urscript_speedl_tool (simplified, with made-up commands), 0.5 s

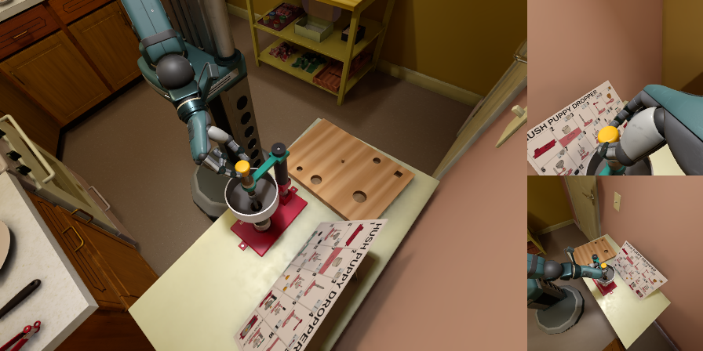R -102 448 300, 74 62 -27, -35 0 -94, 14, tips 15 26 124, 15 64 125, 6 44 63. Base. Camera 788, -10 85 52, 99 11 0

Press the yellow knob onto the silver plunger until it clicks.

speedl(in_tool([-0.014, 0.000, 0.010, -0.01, 0.00, 0.00]), a=5)
rq_move(255)
set_thumb([0.001, 0.010, -0.006])
set_index([0.002, -0.010, -0.007])
set_middle([0.000, 0.000, 0.000])
set_base([0.000, 0.000, 0.000])
